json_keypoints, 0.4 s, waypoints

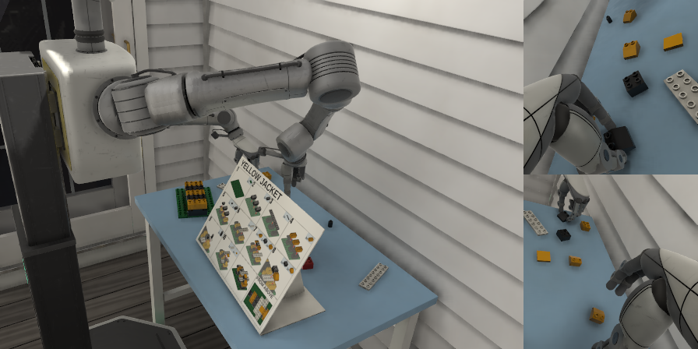R 563 -129 904, 0 0 -100, 71 71 0, 73, tips 11 6 134, 25 95 135, 7 96 135, -11 44 71. L 636 249 763, 0 0 -100, -48 88 0, 17, tips 14 -26 134, 16 -70 136, 7 -47 80, -11 -44 71. Base. Camera -170 -1097 1572, 49 74 -46, 85 -52 6
{"right": {"points": [563.2, -129.8, 1023.6, 530.4, -162.3, 903.4, 596.4, -96.4, 903.8], "thumb": [11.3, 6.1, 133.5], "index": [25.3, 95.4, 135.2], "middle": [7.4, 95.5, 134.9], "ring": [-10.8, 43.6, 71.2]}, "left": {"points": [635.8, 249.8, 882.7, 626.9, 265.5, 762.7, 644.6, 233.3, 762.8], "thumb": [14.5, -25.9, 134.3], "index": [16.5, -70.4, 136.4], "middle": [6.7, -47.3, 79.7], "ring": [-10.8, -43.5, 70.9]}, "base": [0.0, 0.0, 0.000]}

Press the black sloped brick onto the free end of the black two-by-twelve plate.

{"right": {"points": [563.4, -129.6, 1023.5, 530.7, -162.0, 903.4, 596.3, -96.4, 903.7], "thumb": [11.2, 5.8, 133.5], "index": [25.3, 95.9, 135.2], "middle": [7.4, 96.0, 134.9], "ring": [-11.3, 43.9, 70.4]}, "left": {"points": [616.4, 232.8, 913.1, 613.0, 242.5, 793.2, 619.4, 223.4, 793.1], "thumb": [18.6, -64.1, 119.1], "index": [23.0, -33.6, 118.5], "middle": [6.7, -47.4, 75.3], "ring": [-10.8, -43.6, 66.9]}, "base": [-0.2, 0.2, 0.000]}
